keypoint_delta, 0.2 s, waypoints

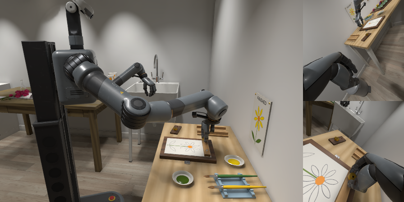R 263 434 828, -4 100 0, 17 1 98, 19, tips 16 28 124, 25 64 125, 6 64 124, -14 43 56. L -26 347 1388, 0 100 -1, -81 1 59, 14, tips 16 -31 124, 25 -62 125, 6 -62 125, -14 -62 121. Base. Camera 487, 0 28 96, 100 2 0

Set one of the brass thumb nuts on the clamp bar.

R498500499503501517502500487t502513497i499492498m500495498r500500500 L500500500496500503503500497t500500500i500500500m500500500r500499500 B500500500
